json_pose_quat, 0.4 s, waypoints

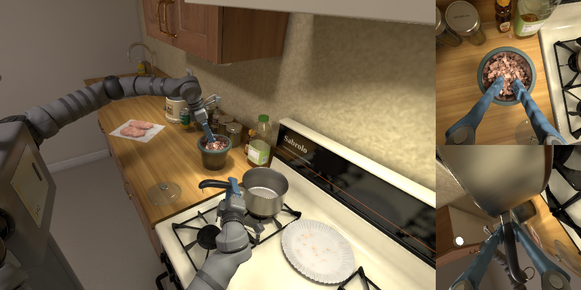R 660 -107 151, 45 89 -7, -29 8 -95, 10. L 712 195 159, 33 -7 -94, -21 -98 0, 22. Camera 355 -624 704, 36 75 -55, 91 -42 2
{"right": {"position": [0.660, -0.107, 0.151], "rotation": [0.681, -0.677, 0.272, -0.056], "gripper": 0.010}, "left": {"position": [0.712, 0.195, 0.159], "rotation": [0.020, 0.980, -0.101, 0.171], "gripper": 0.022}}

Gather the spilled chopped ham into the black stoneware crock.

{"right": {"position": [0.660, -0.107, 0.153], "rotation": [0.682, -0.678, 0.267, -0.061], "gripper": 0.000}, "left": {"position": [0.706, 0.184, 0.180], "rotation": [0.019, 0.980, -0.101, 0.173]}}
